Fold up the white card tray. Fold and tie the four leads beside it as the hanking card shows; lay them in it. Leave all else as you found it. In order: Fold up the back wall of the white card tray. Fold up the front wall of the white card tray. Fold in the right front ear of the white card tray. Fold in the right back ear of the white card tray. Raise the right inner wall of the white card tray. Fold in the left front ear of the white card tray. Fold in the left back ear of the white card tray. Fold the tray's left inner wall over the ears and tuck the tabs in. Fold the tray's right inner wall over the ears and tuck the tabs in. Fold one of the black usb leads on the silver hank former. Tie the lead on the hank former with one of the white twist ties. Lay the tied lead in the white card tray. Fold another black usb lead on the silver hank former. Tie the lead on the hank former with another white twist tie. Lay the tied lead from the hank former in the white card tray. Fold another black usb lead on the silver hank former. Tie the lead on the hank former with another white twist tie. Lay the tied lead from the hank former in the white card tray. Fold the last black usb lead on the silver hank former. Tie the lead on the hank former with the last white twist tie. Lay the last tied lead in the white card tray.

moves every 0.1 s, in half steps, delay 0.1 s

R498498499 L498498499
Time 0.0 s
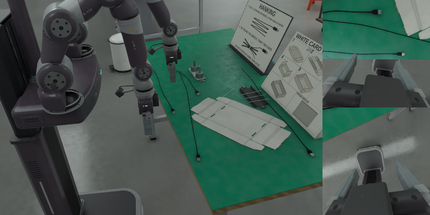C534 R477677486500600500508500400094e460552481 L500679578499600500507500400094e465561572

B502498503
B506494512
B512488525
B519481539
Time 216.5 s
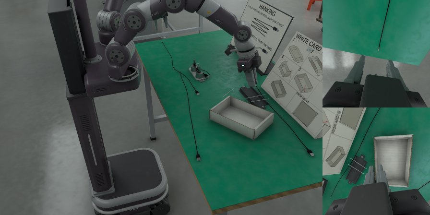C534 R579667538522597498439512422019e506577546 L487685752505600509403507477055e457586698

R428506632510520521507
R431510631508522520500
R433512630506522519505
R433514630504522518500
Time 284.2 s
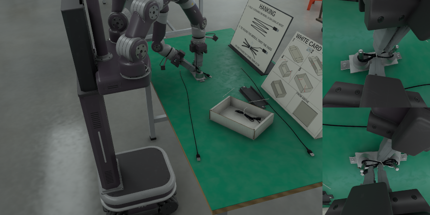C534 R537694634500600500464500593022e504586600 L530702635578562487488494401000e487597642

R490478502500512500500
R487482504500520500500
R482490504500524500500
R487496503500516500500
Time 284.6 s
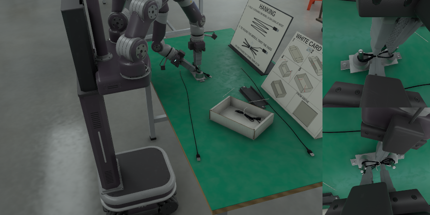C534 R534691635500600500475500597022e502583599 L530702635578562487488494401000e487597642

R496498500500506500503
hold
hold
R498498499
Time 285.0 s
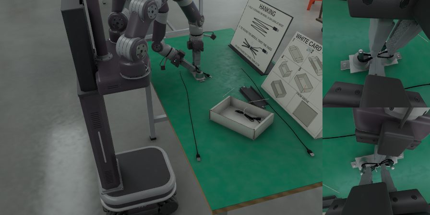C534 R534691635500600500478500598025e502583599 L530702635578562487488494401000e487597642

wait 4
L499498497
L500498496
hold
hold
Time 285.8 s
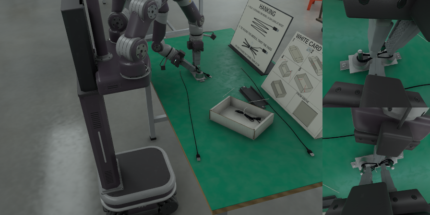C534 R534691635500600500478500598025e502583599 L530702635578562487488494401000e487597642

hold
R498508499
R498518499
R500522500
R500520500
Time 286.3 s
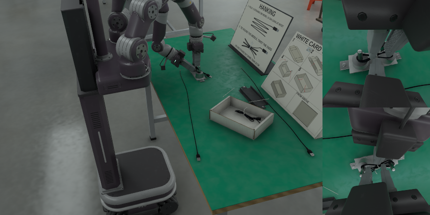C534 R534694635500600500478500598025e503585600 L530702635578562487488494401000e487597642

hold
R498502499
hold
R498500499500500500475
hold
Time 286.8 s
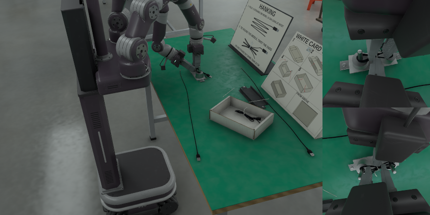C534 R534696635500600500478500598014e503586601 L530702635578562487488494401000e487597642

hold
hold
hold
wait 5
L498500499500500500512
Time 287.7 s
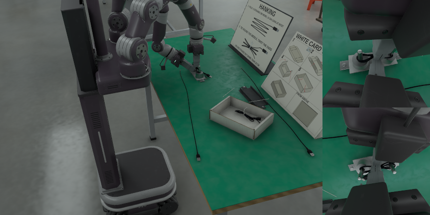C534 R534696635500600500478500598000e503586601 L530702635578562487488494401000e487597642

hold
hold
hold
L494494499
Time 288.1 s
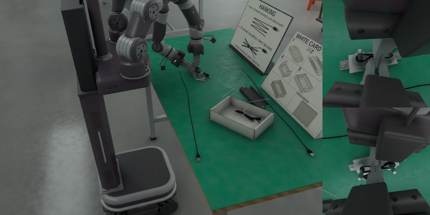C534 R534696635500600500478500598000e503586601 L530702635578562487488494401012e487597642

L484486501
R498498499500524500500 L476480503
R498496499500568500500 L475480505500502500503
R500496500500602500500 L478482509504510502518
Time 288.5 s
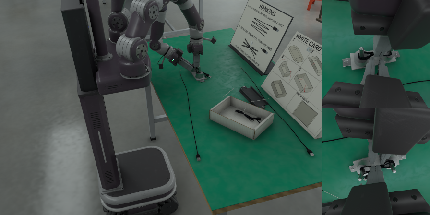C534 R534696635500600500509500600000e503586601 L525699636577562486487494401027e484594643

R500496500498614499500 L482482513505522503500
R500498500498616499500 L482482518507528504515
R500498500500616500500 L483484520508530506500
R499498497500614500500 L484484519508532506515
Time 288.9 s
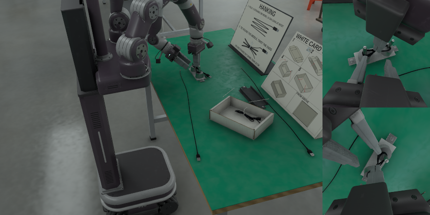C534 R534696635500600500573500568000e503586601 L522696639572565476470498405045e482589653

R499496497500614500500 L482484518506532505500
R498496499500614500500 L486486515504524505500
R498498499500616500500 L492492507504512502500
R499498497498616499500 L497498501
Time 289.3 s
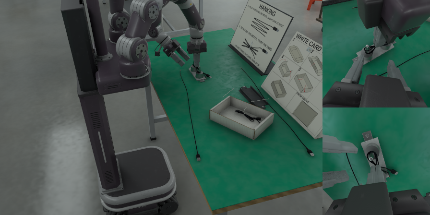C534 R534695635500600500600500492000e503586601 L520693642565568467454500411060e479585661

R499498497500614500500
R498498499500614500500 L499498497500500500500
R498498499500616500500
R498498499500616500500
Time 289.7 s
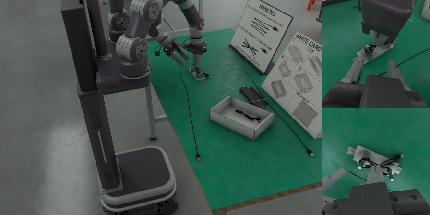C534 R534695635500600500553500415000e503586601 L520693642565568466454500411060e479585661

R499498497500614500500
R499498497500614500500
R499498497500614500500
R498498499500614500500
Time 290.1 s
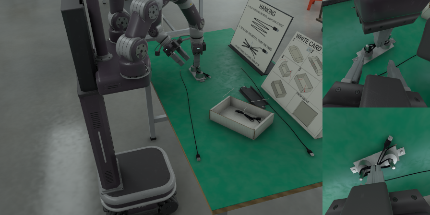C534 R534695635500600500483500401000e503586601 L520693642565568466454500411060e479585661

R498498499500616500500
R498498499500616500500
R499498497500614500500
R499498497500614500500
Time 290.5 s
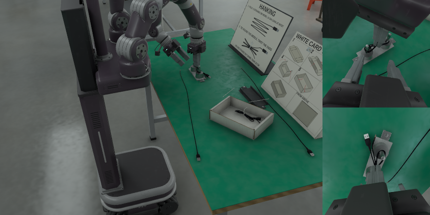C534 R534695635500600500411500455000e503586601 L520693642565568466454500411060e479585661

R498500499500616500500
R498500499500616500500
R498498499498614499500
R499498497498590499520
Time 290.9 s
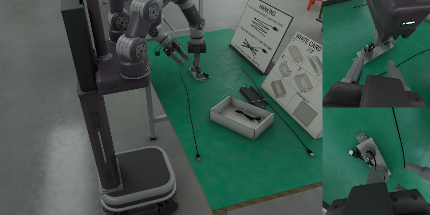C534 R534695635500600500403500526000e503586601 L520693642565568466454500411060e479585661

R499498497501546498500
hold
R498498499
R498486499500500500510
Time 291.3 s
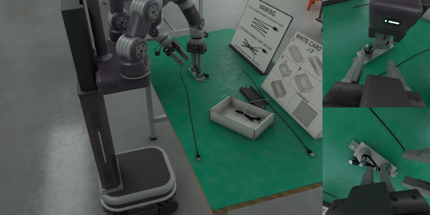C534 R534695635500600500411500545020e503586601 L520693642565568466454500411060e479585661

R498466499
R498462499
R498478499 L498498499
hold
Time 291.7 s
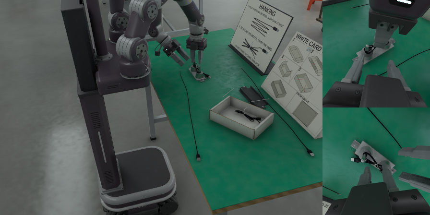C534 R534690635500600500411500545030e502583599 L520693642565568466454500411060e479585661

hold
R499498497
R499498497500472500505
R498498499500426500500
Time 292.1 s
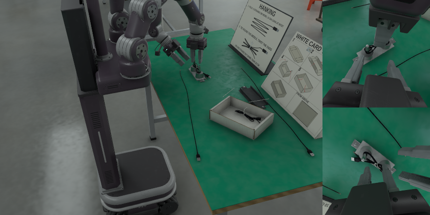C534 R534690635500600500405500532035e502583599 L520693642565568466454500411060e479585661

R498498499500392500500
R498498499500380500500
R499498497500380500500
R499498497500380500500
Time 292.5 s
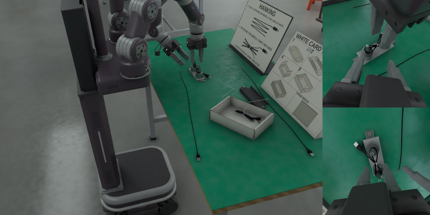C534 R534690635500600500409500459035e502583599 L520693642565568466454500411060e479585661

R498498499502378501500
R498498499502378501500
R499498497500378500500
R499498497500378500500
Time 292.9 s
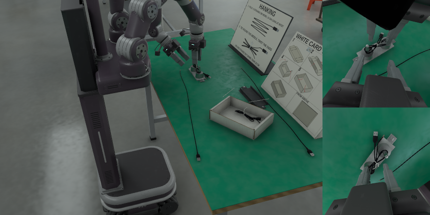C534 R534690635500600500473500404035e502583599 L520693642565568466454500411060e479585661

R498498499500378500500
R498498499500380500500
R496498498500378500500
R496498498500378500500
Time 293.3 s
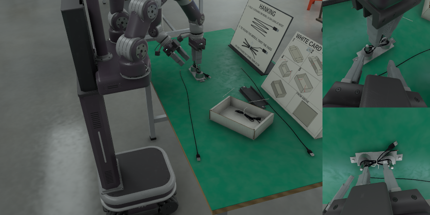C534 R534689635500600500557500418035e501583599 L520693642565568466454500411060e479585661

R498500499500378500500
R498500499502380501500
R499498497502380501500
R499498497500378500500
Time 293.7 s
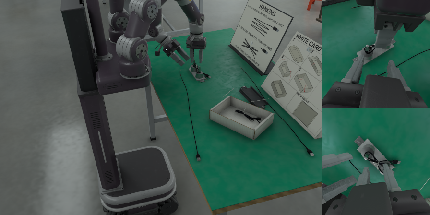C534 R534690635500600500600500491035e502583599 L520693642565568466454500411060e479585661

R497498496501378498500
R498498499501378498500
R498498499500378500500
R498498499500378500500
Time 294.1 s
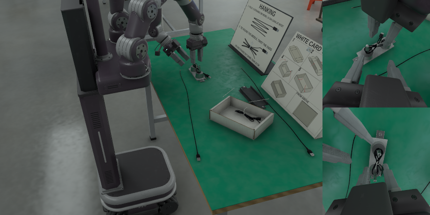C534 R534690635500600500562500579035e501583599 L520693642565568466454500411060e479585661

R499498497500380500500
R499498497500380500500
R498500499500378500500
R498498499503378499500
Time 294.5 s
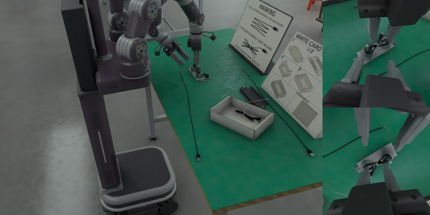C534 R534690635500600499490501600035e501583599 L520693642565568466454500411060e479585661

R498506499503404499500
R499518497500452500500
R499530497
R499532497
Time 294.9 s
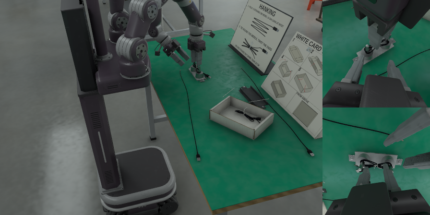C534 R534693635500600500449500586035e502585600 L520693642565568466454500411060e479585661

R498524499500500500465
R498510499
hold
hold
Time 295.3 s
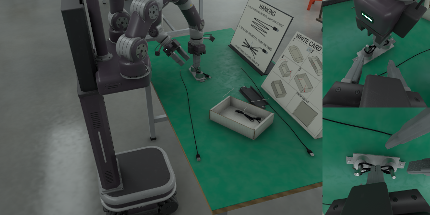C534 R534697635500600499449501586000e503587601 L520693642565568466454500411060e479585661

hold
hold
hold
hold
R498498499501550498500
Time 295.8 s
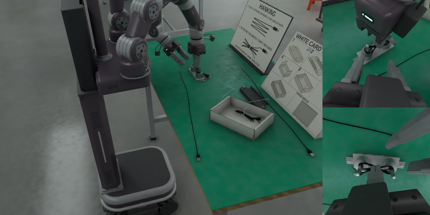C534 R534697635500600499452501588000e503587601 L520693642565568466454500411060e479585661

R498496499501598498500
R499496497500620500500
R499496497500620500500
R498496499500622500500
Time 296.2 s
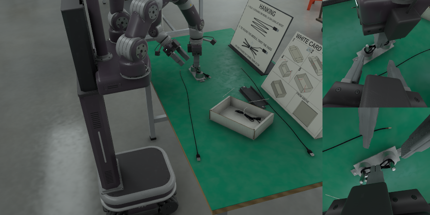C534 R534696635500600500524500597000e503587601 L520693642565568466454500411060e479585661

R498496499500622500500
R498496499500622500500
R499496497500622500500
R499496497500622500500
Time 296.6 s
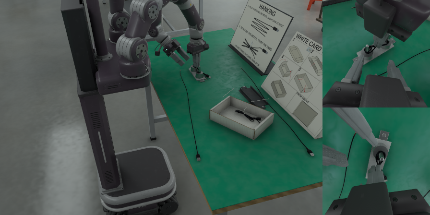C534 R534696635500600500590500544000e503586601 L520693642565568466454500411060e479585661

R498498499500622500500
R498498499500620500500
R498498499500620500500
R499498497500622500500
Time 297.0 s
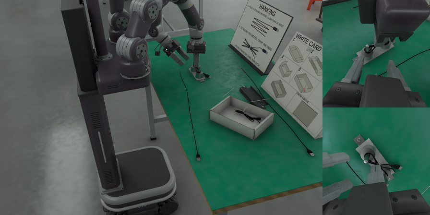C534 R534696635500600500591500459000e503586601 L520693642565568466454500411060e479585661

R499498497500622500500
R498498499500622500500
R498498499500622500500
R498498499500622500500
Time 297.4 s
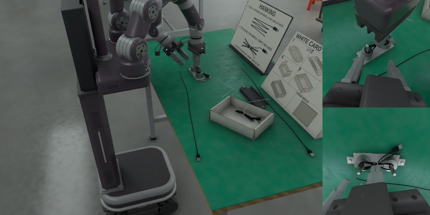C534 R534696635500600500526500404000e503586601 L520693642565568466454500411060e479585661

R499498497500622500500
R499500497500622500500
R498500499500620500500
R498498499500620500500
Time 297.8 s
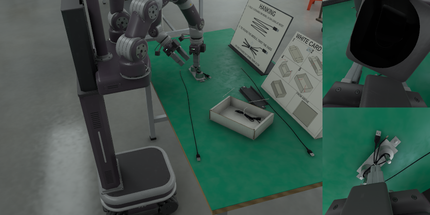C534 R534696635500600500434500425000e503587601 L520693642565568466454500411060e479585661

R498498499500622500500
R499498497500622500500
R499498497500622500500
R499498497501622498500
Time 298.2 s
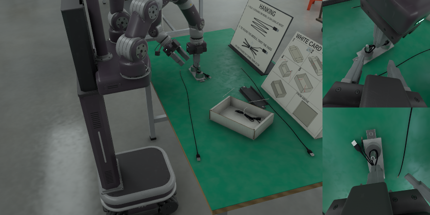C534 R534696635500600500400500492000e503586601 L520693642565568466454500411060e479585661

R498498499498614499520
R498498499498572499500
R498498499500528500500
hold
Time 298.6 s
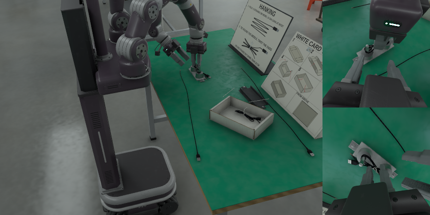C534 R534696635500600500411500545020e503586601 L520693642565568466454500411060e479585661

R499494497500500500510
R499476497
R498460499
R498468499
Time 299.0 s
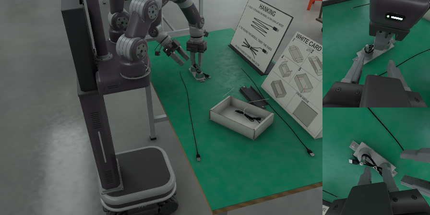C534 R534690635500600500411500545030e502584599 L520693642565568466454500411060e479585661

hold
R499498497
hold
R498498499500492500497
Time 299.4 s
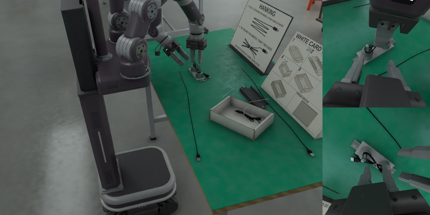C534 R534690635500600500411500545030e502583599 L520693642565568466454500411060e479585661

R498498499500450500497
R498498499501406498500
R498498499503384499500
R497498496502380501500
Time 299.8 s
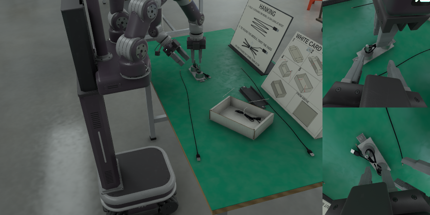C534 R534690635501600500400501491027e501583599 L520693642565568466454500411060e479585661

R499498497500378500500
R499498497500378500500
R498498499500378500500
R498498499500378500500
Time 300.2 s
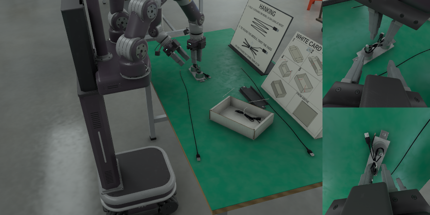C534 R534690635500600500443500418027e501583599 L520693642565568466454500411060e479585661

R498498499500378500500
R499498497500380500500
R499498497500380500500
R499498497500378500500
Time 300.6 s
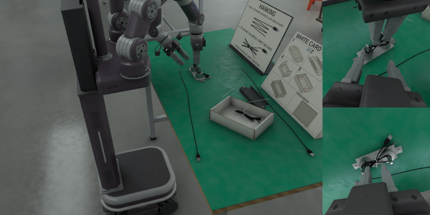C534 R534690635500600500527500404027e501583599 L520693642565568466454500411060e479585661

R499498497500378500500
R499498497500378500500
R499500497500378500500
R497500496500378500500
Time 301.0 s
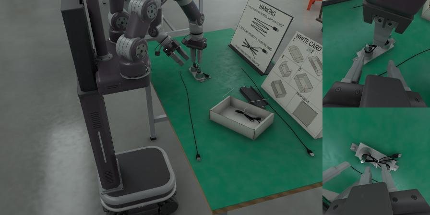C534 R534690635500600500592500460027e501583599 L520693642565568466454500411060e479585661

R497498496500380500500
R499498497500380500500
R499498497500378500500
R499498497502378501500
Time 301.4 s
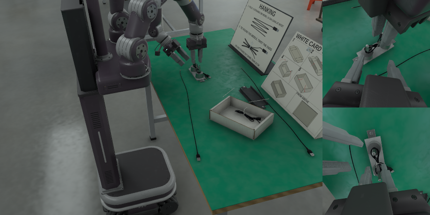C534 R534690635500600500590500544027e501583599 L520693642565568466454500411060e479585661

R499498497502378501500
R499498497500378500500
R498498499501378498500
R498498499501380498500
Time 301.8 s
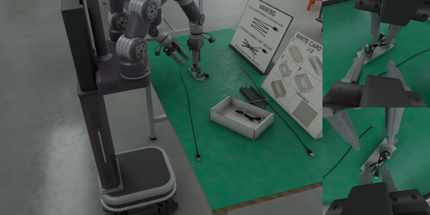C534 R534690635500600500523500597027e501583599 L520693642565568466454500411060e479585661

R498498499500380500500
R498500499500386500500
R501512498502426501500
R499526497
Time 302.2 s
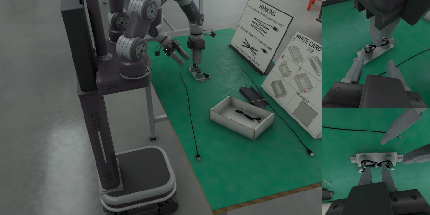C534 R534691635500600500451500587027e502583599 L520693642565568466454500411060e479585661

R499532497500496500500
R498530499501500498473
R498518499
hold
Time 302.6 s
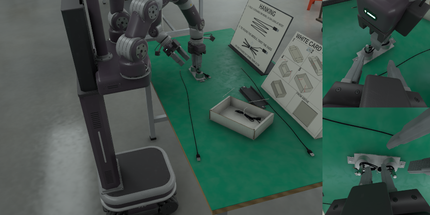C534 R534697635500600500449500586000e503587601 L520693642565568466454500411060e479585661

hold
hold
hold
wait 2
R499498497500546500500
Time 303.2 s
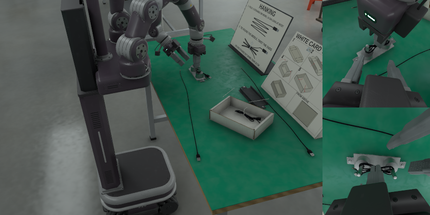C534 R534697635500600500449500586000e503587601 L520693642565568466454500411060e479585661

R499496497500594500500
R498496499500616500500
R498496499500616500500
R498498499500616500500
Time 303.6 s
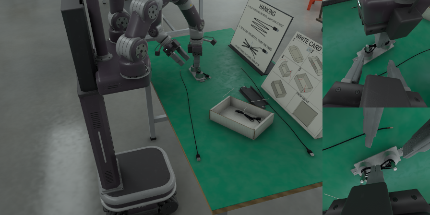C534 R534696635500600500520500598000e503587600 L520693642565568466454500411060e479585661

R498496499500616500500
R498496499500616500500
R499496497500616500500
R499498497499616502500
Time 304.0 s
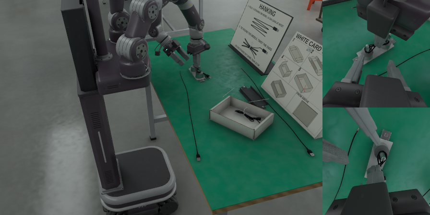C534 R534696635501600500586499550000e503586600 L520693642565568466454500411060e479585661

R499498497499616502500
R498498499500616500500
R498498499500614500500
R498498499500614500500
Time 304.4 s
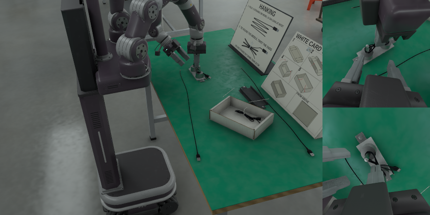C534 R534696635500600500595500470000e503586600 L520693642565568466454500411060e479585661

R499500497500616500500
R499500497500616500500
R499498497500616500500
R498498499500616500500
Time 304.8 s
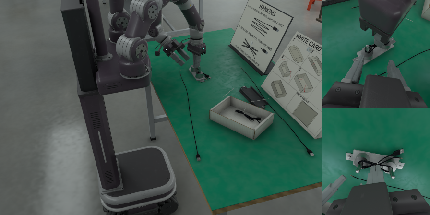C534 R534696635500600500541500409000e503586600 L520693642565568466454500411060e479585661

R498498499500616500500
R498498499500616500500
R499498497500616500500
R499498497500616500500
